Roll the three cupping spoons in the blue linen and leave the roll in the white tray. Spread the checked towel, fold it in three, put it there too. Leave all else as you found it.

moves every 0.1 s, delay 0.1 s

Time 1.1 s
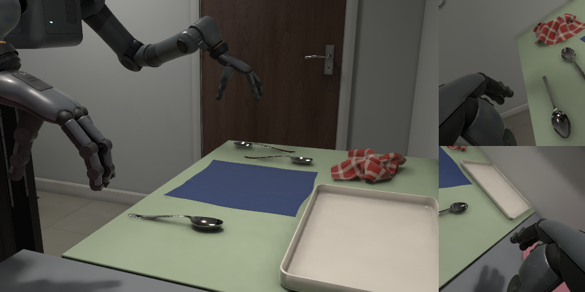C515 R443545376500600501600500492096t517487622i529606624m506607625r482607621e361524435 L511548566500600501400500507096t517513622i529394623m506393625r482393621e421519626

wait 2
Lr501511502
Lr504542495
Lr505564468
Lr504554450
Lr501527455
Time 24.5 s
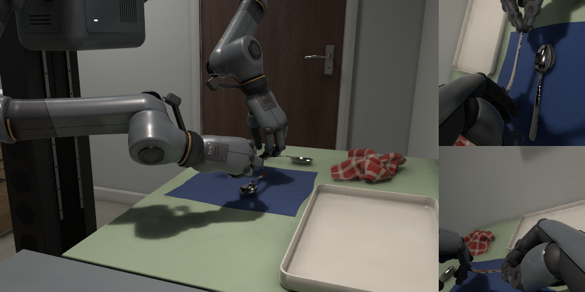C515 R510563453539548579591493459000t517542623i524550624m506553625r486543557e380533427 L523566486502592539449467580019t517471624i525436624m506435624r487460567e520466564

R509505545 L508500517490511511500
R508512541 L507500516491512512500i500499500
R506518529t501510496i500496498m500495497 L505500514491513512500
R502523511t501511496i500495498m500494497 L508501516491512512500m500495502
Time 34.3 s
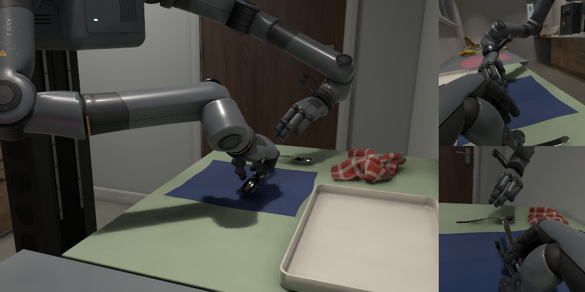C515 R512576468494587549584478550019t516529623i525564625m506565624r487541567e409530413 L538566518440580499534526591019t517471624i525435624m506436625r487460567e513488573

R498500500498501492500m500498500
R499500500
hold
hold
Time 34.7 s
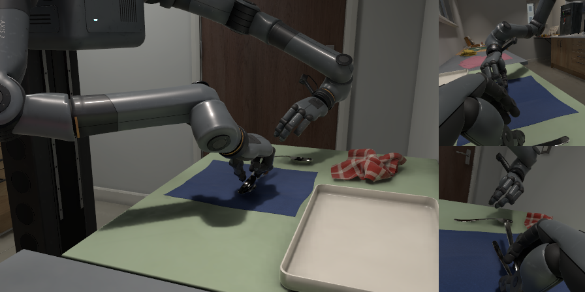C515 R512576468500588548582473550017t517530624i525564625m506563625r487541567e406530414 L538566518440580499534526591019t517471624i525435624m506436625r487460567e513488573

hold
hold
hold
Ri500499500
Ri500495499
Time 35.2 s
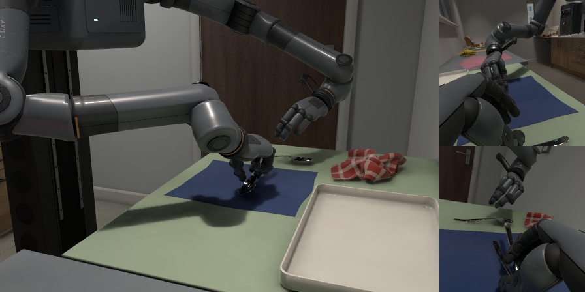C515 R512576467500588548582473550017t517530624i525564625m506563625r487541567e406530414 L538566518440580499534526591019t517471624i525435624m506436625r487460567e513488573

hold
Ri500495499
Ri500495499
Ri500495499
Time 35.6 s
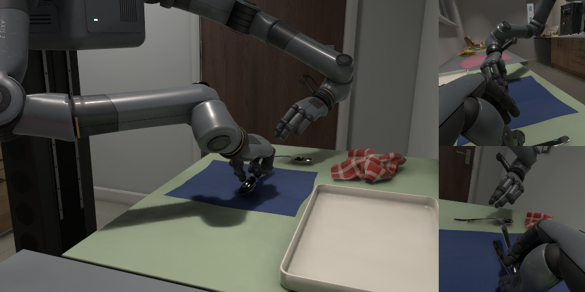C515 R512576467500588548582473550015t517530624i525559624m506563625r487541567e406530414 L538566518440580499534526591019t517471624i525435624m506436625r487460567e513488573

Ri500495499
Ri500495498
Ri500494498
hold
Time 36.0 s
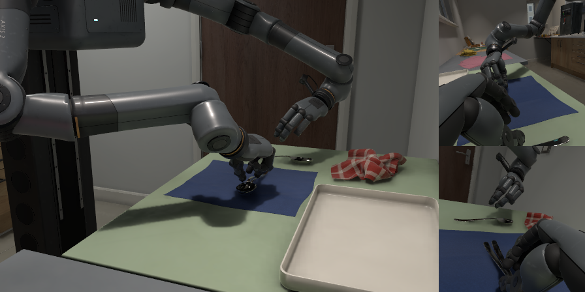C515 R512576467500588548582473550012t517530624i524552622m506563625r487541567e406530414 L538566518440580499534526591019t517471624i525435624m506436625r487460567e513488573

hold
hold
Le495510504
Le490518507
